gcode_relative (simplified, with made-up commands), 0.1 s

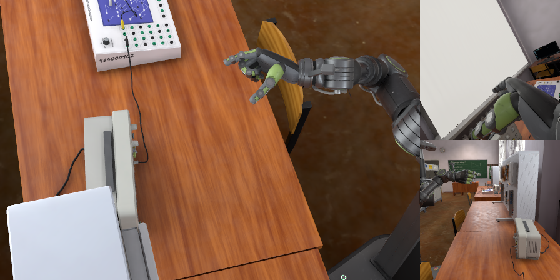R 365 -446 463, 97 -4 -23, 1 -98 20, 61, tips 16 -2 113, 17 100 109, 6 50 71, -12 46 64, -26 44 58. Camera 975 199 1575, -35 -42 -84, -81 59 4

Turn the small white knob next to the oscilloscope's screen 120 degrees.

G91 G1 X0.0 Y-0.2 Z-13.2 A0.0 B0.0 C0.0 S60.6
